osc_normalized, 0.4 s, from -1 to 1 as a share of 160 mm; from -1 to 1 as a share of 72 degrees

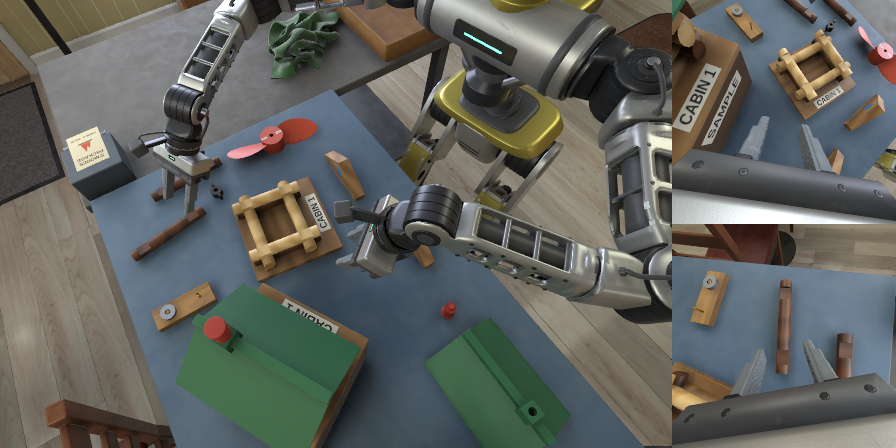R 623 -312 75, 52 10 -85, 19 -98 0, 52. L 479 56 167, 22 -48 -85, -90 -43 0, 42. Base. Camera 673 261 771, -31 -37 -88, -72 69 -4

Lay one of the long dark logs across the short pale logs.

[0.152, 0.041, -0.044, 0.002, -0.008, -0.160, 0.05, 0.016, 0.308, 0.096, 0.018, 0.007, -0.121, 0.24, 0.000, 0.000, 0.000]
